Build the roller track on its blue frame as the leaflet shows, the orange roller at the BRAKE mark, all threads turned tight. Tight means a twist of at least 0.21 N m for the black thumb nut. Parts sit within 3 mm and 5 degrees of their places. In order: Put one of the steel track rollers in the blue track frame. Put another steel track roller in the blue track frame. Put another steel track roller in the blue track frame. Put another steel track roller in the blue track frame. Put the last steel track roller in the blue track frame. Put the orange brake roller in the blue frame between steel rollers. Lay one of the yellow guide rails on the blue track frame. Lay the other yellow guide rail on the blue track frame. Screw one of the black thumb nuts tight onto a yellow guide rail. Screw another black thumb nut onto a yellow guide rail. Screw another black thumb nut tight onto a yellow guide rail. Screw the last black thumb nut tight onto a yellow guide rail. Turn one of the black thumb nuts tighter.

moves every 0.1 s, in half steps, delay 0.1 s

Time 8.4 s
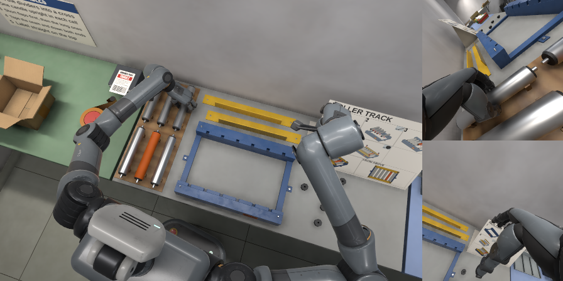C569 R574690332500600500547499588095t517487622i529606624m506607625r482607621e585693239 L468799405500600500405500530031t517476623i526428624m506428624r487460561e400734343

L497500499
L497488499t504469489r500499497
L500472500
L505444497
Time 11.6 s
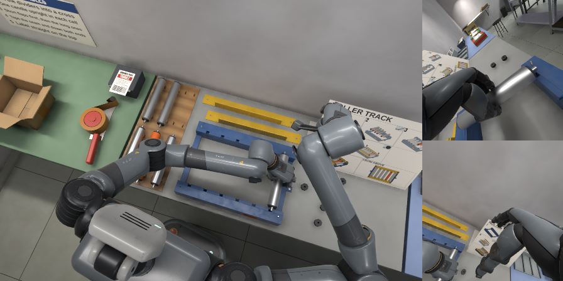C569 R574690332500600500547500588095t517487622i529606623m506607625r482607621e585693239 L562785320500600500405500530031t517476623i526428624m506428624r486457556e451737331

hold
L498504501
L499512503
L499518503
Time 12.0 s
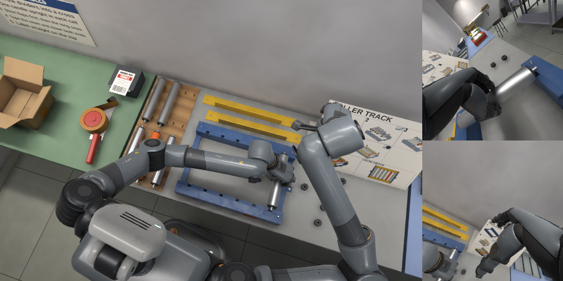C569 R574690332500600500547500588095t517487622i529606624m506607625r482607621e585693239 L562786320500600500405500530031t517476623i526428624m506428624r486457556e450738330

L499520503500502500500
L498524501
L500526500t502481495i499509498m500510497
L500520500t501493499i500503499m500503499
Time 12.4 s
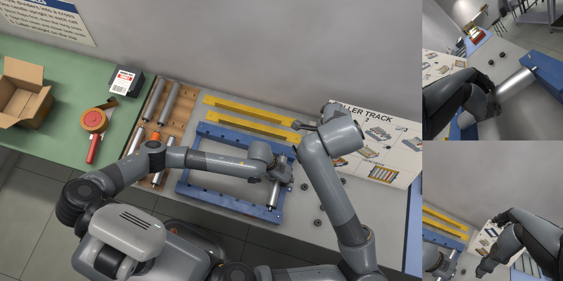C569 R574690332500600500547500588095t517487622i529606624m506607625r482607621e585693239 L562791320500600500405500531031t517476623i526428624m506428624r486457556e450739329

L497514499t500501500i500499500m500500499
Lt500501500i500499500m500499500
Lt500502500i500498500m500498500
Lt500502500i500498500m500498500
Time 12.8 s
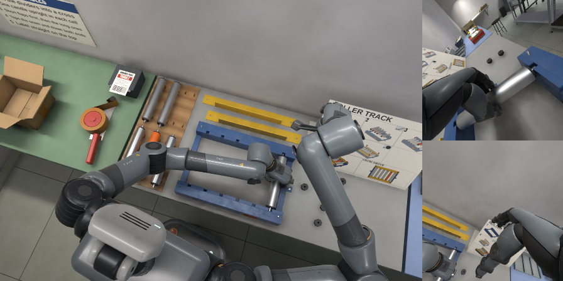C569 R574690332500600500547500588095t517487622i529606624m506607625r482607621e585693239 L562793320500600500405500531035t517478623i526426625m506426624r486457556e451740328

Lt500506500i500496500m500496500r500501502
Lt500505500r500501505
L500498500i500497500m500497500r500500506
L500486500t500503500r500501505
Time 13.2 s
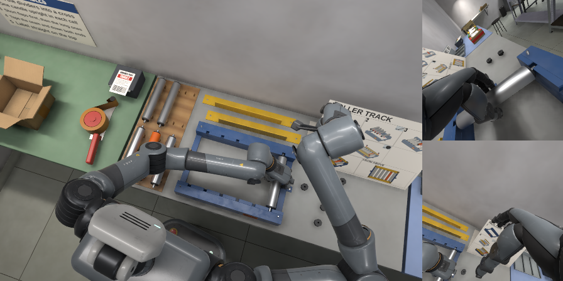C569 R574690332500600500547500588095t517487622i529606623m506607625r482607621e585693239 L562793320500600500405500531044t517483623i526422625m506422624r487458559e450740328

L497468504r500501505
L486446512r500501504
L471430519r500501503
L451440533
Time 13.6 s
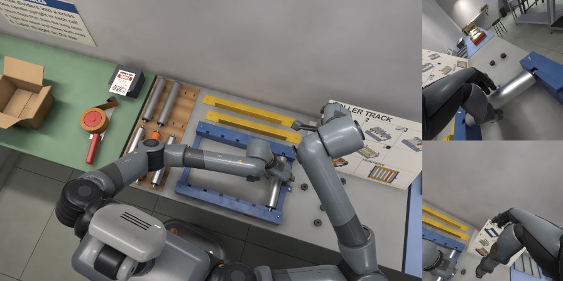C569 R574690332500600500547500588095t517487622i529606624m506607625r482607621e585693239 L560785322500600500405500531047t517485623i526421625m506421624r487459565e449738331

L433458546r500500501
L416480557r500500501
L407494561
L404502563
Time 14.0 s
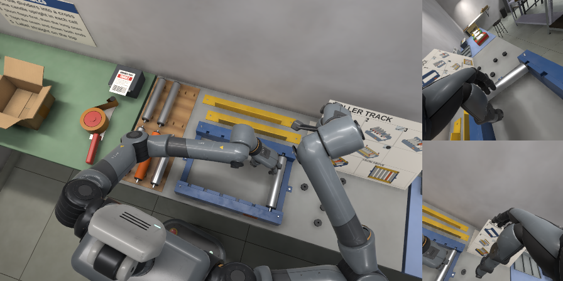C569 R574690332500600500547500588095t517487622i529606624m506607625r482607621e585693239 L545777332500600500405500531047t517485623i526421625m506421624r487460567e436738338

L405502565
L405500565
L405500565
L403502566e415482508
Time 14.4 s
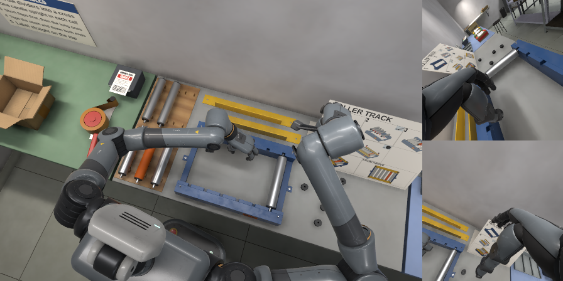C569 R574690332500600500547500588095t517487622i529606624m506607625r482607621e585693239 L524777346500600500405500531047t517485623i526421625m506421624r487460567e417739342

L406502566
L408500567
L410500571
L414498574
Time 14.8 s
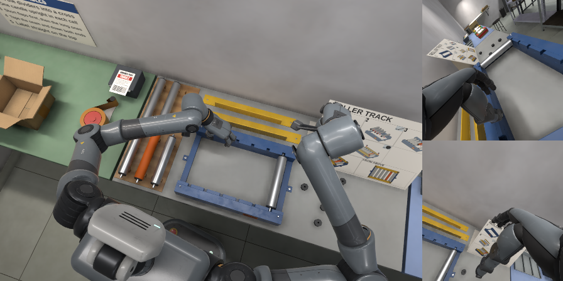C569 R574690332500600500547500588095t517487622i529606624m506607625r482607621e585693239 L504777360500600500405500531047t517485623i526421625m506421624r487460567e399735342

L415500577
L416500579
L419500580500498500500
L418500578
